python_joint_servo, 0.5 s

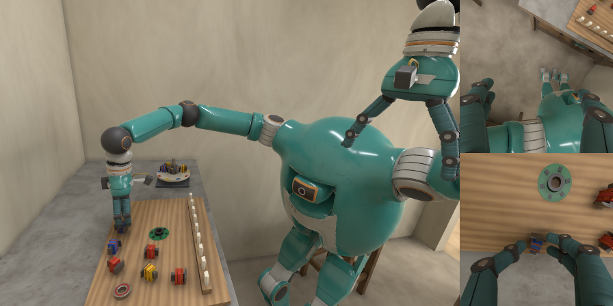R joints 114 64 -87 72 102 -83 -42, 621 -275 861, 0 0 -100, 28 96 0, 30, tips 0 -24 146, 12 23 147, -12 23 147. L joints 156 86 -71 115 -39 115 -13, 301 219 1180, 0 0 -100, 0 -100 0, 126, tips 0 75 145, 12 -74 147, -12 -74 147. Torso joints 382. Base. Camera 736 333 1286, -59 -73 -34, -80 60 8
right.servo_j([1.985, 1.115, -1.517, 1.258, 1.775, -1.449, -0.728])
right.gripper.move(0.030)
right.move_thumb(0.000, -0.024, 0.146)
right.move_index(0.012, 0.023, 0.147)
right.move_middle(-0.012, 0.023, 0.147)
left.servo_j([2.719, 1.494, -1.239, 2.001, -0.677, 2.007, -0.228])
left.gripper.move(0.126)
left.move_thumb(0.000, 0.075, 0.145)
left.move_index(0.012, -0.074, 0.147)
left.move_middle(-0.012, -0.074, 0.147)
torso.move(0.382)
base.move(0.000, 0.000, 0.000)

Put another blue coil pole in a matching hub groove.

right.servo_j([1.967, 1.110, -1.517, 1.260, 1.766, -1.432, -0.726])
right.gripper.move(0.022)
right.move_thumb(0.000, -0.015, 0.146)
right.move_middle(-0.012, 0.014, 0.147)
